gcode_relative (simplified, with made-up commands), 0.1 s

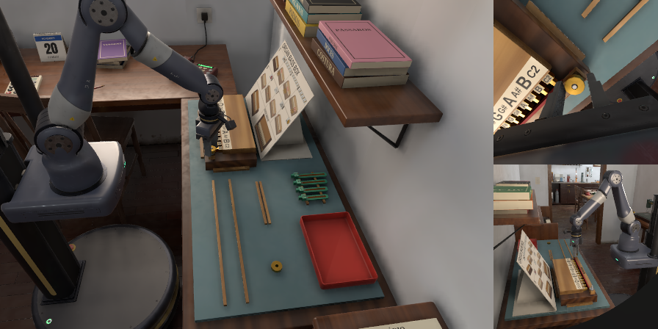R 469 77 96, -1 -1 -100, -48 -88 1, 36. Base. Camera 444 -788 830, 12 72 -68, 99 -13 4

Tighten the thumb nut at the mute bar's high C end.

G91 G1 X-0.7 Y0.3 Z-0.9 A0.1 B0.5 C9.3 S25.3
